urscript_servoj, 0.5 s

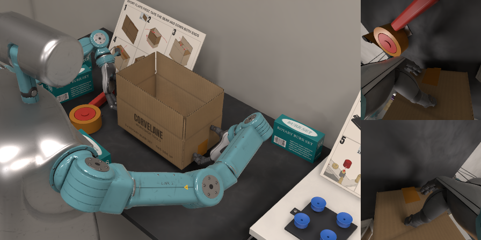R joints 66 15 -40 50 89 -99 148, 570 -68 887, 11 94 -31, -69 -15 -71, 82, tips 19 -2 124, 21 95 125, 5 97 125. L joints 48 44 -26 72 98 -99 151, 526 268 888, 36 -88 -30, 69 4 72, 81, tips 17 1 124, 21 -95 126, 5 -94 125. Torso joints 271. Base. Camera -268 -963 1984, 49 60 -64, 77 -64 0
servoj([1.1584, 0.2611, -0.6965, 0.8697, 1.5468, -1.7349, 2.5759]) # right
rq_move(36) # right
set_thumb([0.019, -0.002, 0.124]) # right
set_index([0.021, 0.095, 0.125]) # right
set_middle([0.005, 0.097, 0.125]) # right
servoj([0.8459, 0.7633, -0.4598, 1.2553, 1.7184, -1.7314, 2.6302]) # left
rq_move(41) # left
set_thumb([0.017, 0.001, 0.124]) # left
set_index([0.021, -0.095, 0.126]) # left
set_middle([0.005, -0.094, 0.125]) # left
set_torso([0.271])
set_base([0.000, 0.000, 0.0000])

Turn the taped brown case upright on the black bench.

servoj([1.1219, 0.2670, -0.7003, 0.8040, 1.5305, -1.7097, 2.4742]) # right
rq_move(32) # right
set_thumb([0.015, -0.003, 0.124]) # right
set_index([0.021, 0.097, 0.125]) # right
set_middle([0.004, 0.097, 0.125]) # right
servoj([0.7997, 0.7115, -0.4872, 1.2543, 1.6778, -1.6621, 2.6106]) # left
rq_move(33) # left
set_thumb([0.015, 0.002, 0.124]) # left
set_index([0.022, -0.096, 0.126]) # left
set_middle([0.004, -0.097, 0.126]) # left
